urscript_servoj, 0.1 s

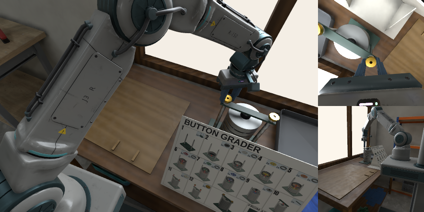R joints 22 46 -21 77 18 60 103, 563 -347 249, 0 0 -100, -51 86 0, 29. Torso joints 588. Base. Camera 59 -265 753, 59 21 -78, 35 -94 2
servoj([0.3829, 0.8072, -0.3752, 1.3451, 0.3162, 1.0480, 1.7990])
rq_move(188)
set_torso([0.588])
set_base([0.000, 0.000, 0.0000])

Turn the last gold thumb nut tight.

servoj([0.3215, 0.8327, -0.4888, 1.3355, 0.4116, 1.0717, 2.2309])
rq_move(210)
set_base([0.000, 0.000, 0.0004])
